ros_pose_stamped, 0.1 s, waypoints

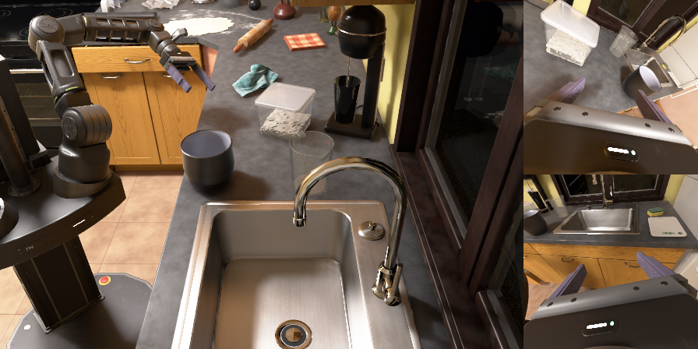R 492 -290 1077, 46 76 -46, 88 -47 10, 110. L 79 575 1076, 88 2 -48, 22 -91 36, 110. Camera 1251 -193 1758, -60 52 -60, 67 74 -4
right_pose: {position: {x: 0.4924, y: -0.2900, z: 1.0772}, orientation: {x: -0.720, y: -0.461, z: -0.465, w: 0.228}}
right_gripper: {position: 0.1100}
left_pose: {position: {x: 0.0789, y: 0.5746, z: 1.0765}, orientation: {x: 0.837, y: 0.193, z: 0.502, w: 0.101}}
left_gripper: {position: 0.1100}

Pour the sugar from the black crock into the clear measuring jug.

left_gripper: {position: 0.0700}
